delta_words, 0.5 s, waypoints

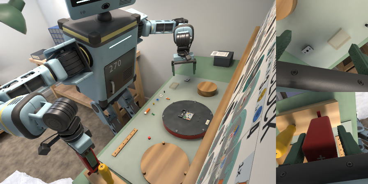R -265 473 330, -1 100 0, -78 -1 63, 57. L 193 523 887, 0 100 -1, -99 0 14, 110. Base. Camera 651, -10 57 82, 98 18 0

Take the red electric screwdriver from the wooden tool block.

R right 0 tipaway 0 close 26 L right 0
